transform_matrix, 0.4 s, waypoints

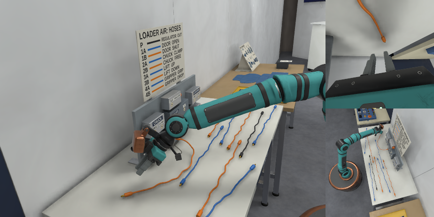R 712 636 95, 41 57 -71, -81 58 0, 24. Camera 63 1135 650, 66 -66 -36, -73 -68 -8
matrix: -0.412 -0.813 0.411 0.712 -0.578 0.582 0.572 0.636 -0.704 -0.002 -0.710 0.095; gripper: 0.024

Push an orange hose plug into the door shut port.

matrix: -0.351 -0.869 0.348 0.722 -0.614 0.495 0.615 0.677 -0.707 0.003 -0.707 0.058
